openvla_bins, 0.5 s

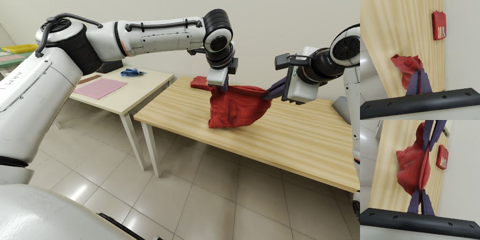R 323 -92 449, 10 12 99, 29 -95 9, 8. L 182 -133 498, 40 23 89, 32 -94 10, 7. Base. Head 24 40. Camera 448, 0 -76 -64

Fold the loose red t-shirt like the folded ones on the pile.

137 91 159 128 128 128 13 136 91 159 128 128 128 0 128 128 128 128 128
